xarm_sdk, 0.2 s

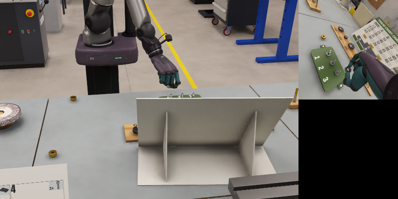R 410 282 88, 3 2 -100, 80 60 4, 8, tips 17 31 106, 18 63 107, 6 45 63, -10 43 57, -22 42 51. Base. Camera 1657 86 699, -88 8 -47, 9 100 0
arm.set_servo_cartesian([410.2, 281.9, 87.8, 177.8, 0.2, 126.8])
arm.set_gripper_position(70)
arm.move_thumb(16.9, 31.0, 106.1)
arm.move_index(17.8, 63.1, 107.3)
arm.move_middle(6.4, 44.7, 63.2)
arm.move_ring(-9.7, 42.8, 56.6)
arm.move_little(-21.9, 41.9, 51.2)
base.move(0.0, 0.0, 0.0)

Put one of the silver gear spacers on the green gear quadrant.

arm.set_servo_cartesian([405.7, 287.0, 79.9, 179.8, -0.2, 127.9])
arm.set_gripper_position(0)
arm.move_thumb(17.9, 34.0, 105.1)
arm.move_index(18.8, 60.1, 106.3)
arm.move_middle(6.4, 44.6, 62.8)
arm.move_ring(-9.8, 43.0, 56.3)
arm.move_little(-21.8, 42.0, 50.9)
